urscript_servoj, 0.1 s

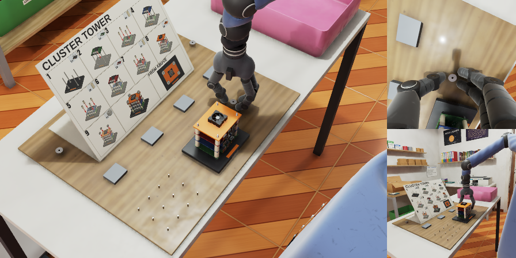R joints 120 33 -126 122 -63 13 -42, 637 -168 31, -3 -2 -100, -82 -58 4, 25, tips 0 -25 177, 15 23 178, -15 23 178. Torso joints 555. Camera -79 463 1088, 51 -35 -78, -57 -82 0
servoj([2.0902, 0.5810, -2.2052, 2.1235, -1.0983, 0.2264, -0.7385])
rq_move(213)
set_thumb([0.000, -0.025, 0.177])
set_index([0.015, 0.023, 0.178])
set_middle([-0.015, 0.023, 0.178])
set_torso([0.555])

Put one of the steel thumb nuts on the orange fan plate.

servoj([2.0889, 0.5797, -2.2063, 2.1219, -1.0992, 0.2278, -0.7388])
rq_move(230)
set_thumb([0.000, -0.020, 0.177])
set_index([0.015, 0.018, 0.178])
set_middle([-0.015, 0.018, 0.178])
